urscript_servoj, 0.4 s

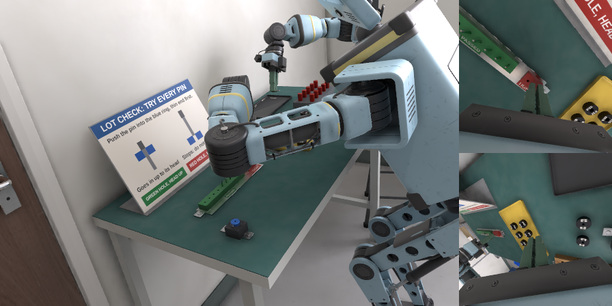R joints 134 41 -91 93 122 -77 50, 531 -119 138, -13 49 -86, -2 -87 -50, 3. L joints 117 52 -77 120 90 -99 97, 451 230 52, -1 1 -100, 50 -86 -1, 4. Torso joints 303. Base. Camera -161 1093 575, 56 -71 -44, -82 -55 -16
servoj([2.3361, 0.7117, -1.5859, 1.6240, 2.1379, -1.3369, 0.8727]) # right
rq_move(248) # right
servoj([2.0358, 0.9103, -1.3460, 2.0910, 1.5715, -1.7300, 1.6982]) # left
rq_move(246) # left
set_torso([0.303])
set_base([0.000, 0.000, 0.0000])

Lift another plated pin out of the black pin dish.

rq_move(255) # right
servoj([2.0189, 0.9122, -1.3540, 2.0920, 1.5520, -1.7159, 1.6953]) # left
rq_move(211) # left
